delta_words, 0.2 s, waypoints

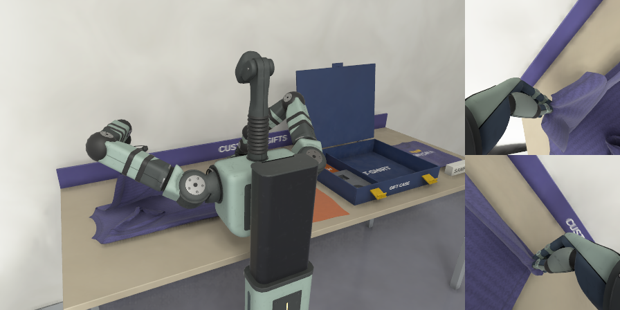R 5 750 1522, -1 100 0, -41 0 91, 0, tips 11 33 106, 18 43 106, 2 42 106, -11 38 102. L -449 646 1330, 0 100 0, 42 0 -91, 0, tips 12 -34 105, 17 -44 106, 1 -41 105, -11 -38 102. Base. Camera 813, 0 40 92, 100 1 0

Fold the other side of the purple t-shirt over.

R left 3 down 6 away 7 tipaway 0t506534483i497479490m502490494r500500500 L left 4 down 6 away 9 tipaway 0 open 1t505468483i499519491m502508495r500500500 B502500500
